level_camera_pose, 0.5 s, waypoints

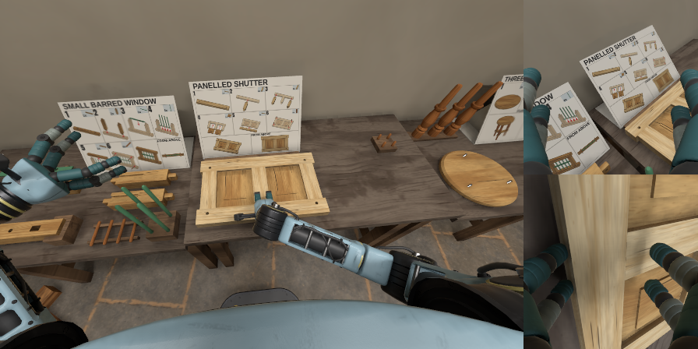R 7 633 290, -6 84 54, -9 -54 84, 67, tips 19 -43 131, 19 40 131, -19 40 131, -19 -43 131. L -352 316 281, 52 7 85, 82 25 -52, 112, tips 19 66 131, 19 -66 131, -19 -66 131, -19 66 131. Base. Camera 677, 0 83 56, 100 0 0
R502658322494584554491446584067t500500500i500500500m500500500r500500500 L412579320552507585582525448112t500500500i500500500m500500500r500500500 B500500500

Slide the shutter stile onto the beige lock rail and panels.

R501658325494584554491446584045t500507500i500490500m500490500r500511500
